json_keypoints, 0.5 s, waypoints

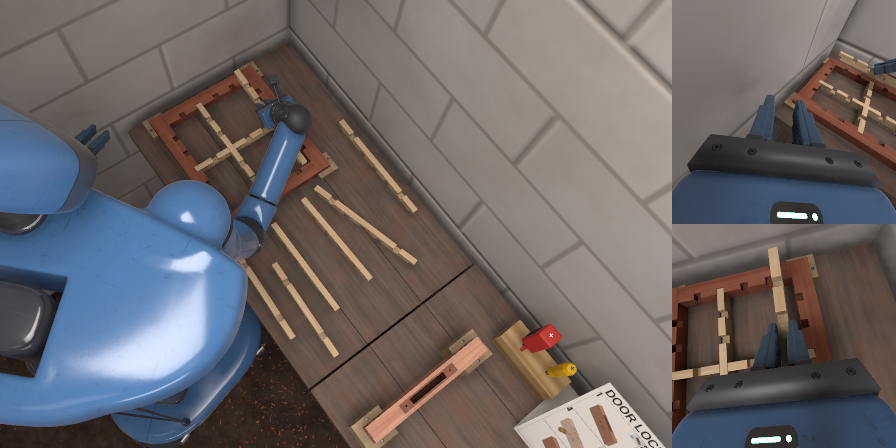R 625 -205 91, 51 49 -71, 70 -71 1, 15. L 425 179 147, 90 -22 -36, -24 -97 0, 28. Base. Camera -199 -420 1482, 35 -3 -94, 16 -98 9
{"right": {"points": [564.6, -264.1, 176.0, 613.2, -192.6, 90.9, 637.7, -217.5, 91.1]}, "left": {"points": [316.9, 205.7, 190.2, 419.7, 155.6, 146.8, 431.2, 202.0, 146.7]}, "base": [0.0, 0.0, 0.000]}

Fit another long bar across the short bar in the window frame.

{"right": {"points": [517.7, -213.5, 156.3, 569.0, -145.5, 71.2, 583.4, -159.3, 71.2]}, "left": {"points": [316.8, 205.6, 190.5, 419.6, 155.6, 146.9, 431.0, 202.0, 146.8]}, "base": [-0.1, 0.0, 0.000]}
